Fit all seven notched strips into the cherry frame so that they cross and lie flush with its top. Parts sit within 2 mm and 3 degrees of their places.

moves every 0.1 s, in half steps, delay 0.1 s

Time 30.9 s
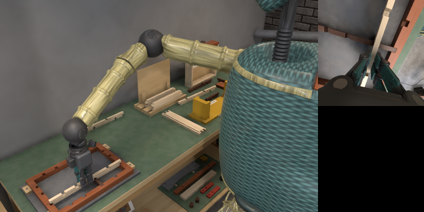C531 R422708462500600501569501427011e491604549

R496502502
R494502498
R496504496
R500504496
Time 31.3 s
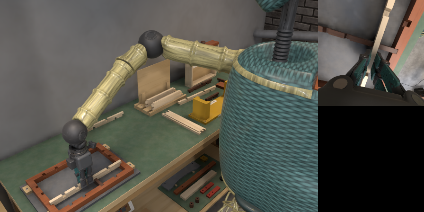C531 R422709462500600501568501427011e490605548

R504502498
R504504502
R502504504
R500504504
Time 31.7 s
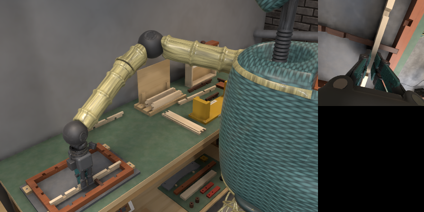C531 R422710462499600501569501427011e490604548

R498504504
R498506500
R498508500
R500510500
